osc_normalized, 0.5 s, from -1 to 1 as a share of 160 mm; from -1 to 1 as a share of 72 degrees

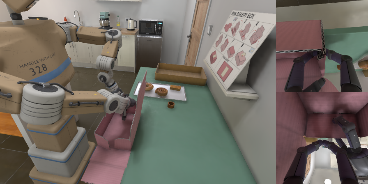R 464 105 101, 5 85 -53, -100 6 0, 0, tips 0 -5 146, 0 7 146. L 428 117 32, 46 2 -89, 1 100 3, 2, tips 0 9 141, 0 -10 140. Base. Camera 605 -557 573, -14 84 -52, 98 18 2

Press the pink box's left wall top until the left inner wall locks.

[-0.001, -0.001, -0.125, 0.000, -0.004, -0.004, 1.00, 0.000, 0.038, -0.016, 0.000, -0.050, -0.030, -0.005, -0.002, 0.003, 0.000, 0.000, 0.000, 1.00, 0.000, 0.000, 0.000, 0.000, 0.000, 0.000, 0.000, 0.000, 0.000]
